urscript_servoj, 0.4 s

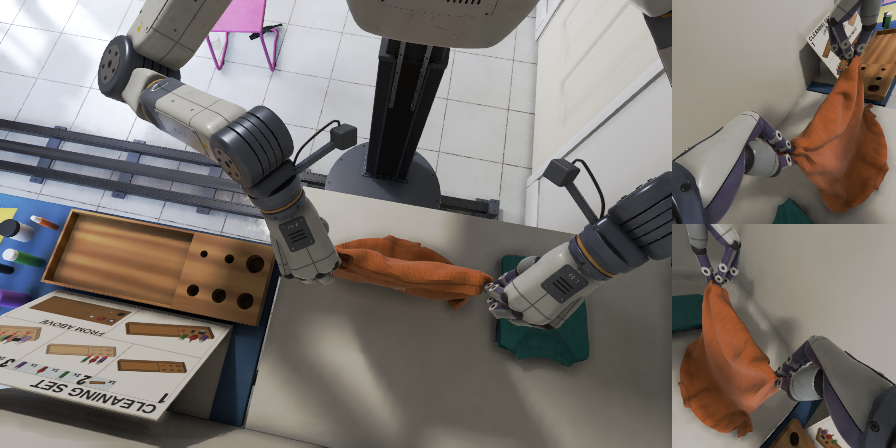R joints 41 41 -45 124 51 -78 34, 476 -86 315, -7 15 -99, 86 51 1, 0, tips 15 41 124, 22 51 126, 5 52 126, -13 47 122, -28 49 109. L joints 30 47 -29 124 59 -77 20, 477 164 316, -7 -15 -99, -86 52 -1, 0, tips 15 -39 125, 22 -52 126, 6 -52 126, -13 -47 121, -28 -49 109. Torso joints 849. Base. Camera 600 -39 893, -29 -8 -95, -19 98 -2
servoj([0.7220, 0.7091, -0.7906, 2.1608, 0.8834, -1.3558, 0.5931]) # right
rq_move(255) # right
set_thumb([0.015, 0.041, 0.124]) # right
set_index([0.022, 0.051, 0.126]) # right
set_middle([0.005, 0.052, 0.126]) # right
set_ring([-0.013, 0.047, 0.122]) # right
set_little([-0.028, 0.049, 0.109]) # right
servoj([0.5253, 0.8256, -0.5027, 2.1568, 1.0286, -1.3471, 0.3559]) # left
rq_move(255) # left
set_thumb([0.015, -0.039, 0.125]) # left
set_index([0.022, -0.052, 0.126]) # left
set_middle([0.006, -0.052, 0.126]) # left
set_ring([-0.013, -0.047, 0.121]) # left
set_little([-0.028, -0.049, 0.109]) # left
set_torso([0.849])
set_base([0.000, 0.000, 0.0000])

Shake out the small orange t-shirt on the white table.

servoj([0.7019, 0.6369, -0.8538, 2.0240, 0.6820, -1.3057, 0.6178]) # right
set_thumb([0.020, 0.078, 0.104]) # right
set_index([0.019, 0.028, 0.115]) # right
set_middle([0.005, 0.041, 0.120]) # right
set_ring([-0.013, 0.048, 0.122]) # right
set_little([-0.027, 0.049, 0.109]) # right
servoj([0.5252, 0.7394, -0.5821, 2.0345, 0.8034, -1.2844, 0.3814]) # left
set_thumb([0.020, -0.079, 0.104]) # left
set_index([0.018, -0.029, 0.115]) # left
set_middle([0.005, -0.040, 0.120]) # left
set_base([0.000, 0.000, 0.0001])
